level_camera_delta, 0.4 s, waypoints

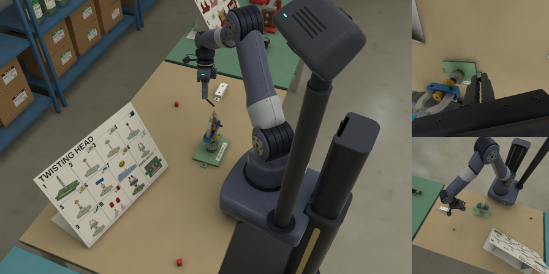R 0 1000 1178, -1 94 -34, 15 33 93, 7. Base. Camera 1152, 0 73 69, 100 0 0

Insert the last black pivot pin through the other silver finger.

R455481391472491454493 B500500500
